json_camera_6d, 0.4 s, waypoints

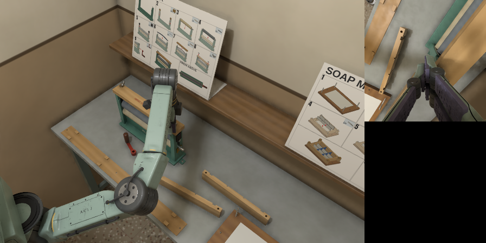R -46 31 1134, 2 66 75, 14 -75 65, 0. Base. Camera 1911, -2 -66 -75
{"arm": {"position": [-0.046, 0.031, 1.134], "rotation": [-0.990, -0.090, 0.107, 0.138, -0.746, 0.652], "gripper": 0.000}, "base": [0.000, 0.000, 0.000]}

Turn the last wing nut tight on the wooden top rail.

{"arm": {"position": [-0.068, 0.007, 1.155], "rotation": [-0.990, -0.091, 0.104, 0.137, -0.743, 0.655], "gripper": 0.000}, "base": [0.000, 0.000, 0.000]}
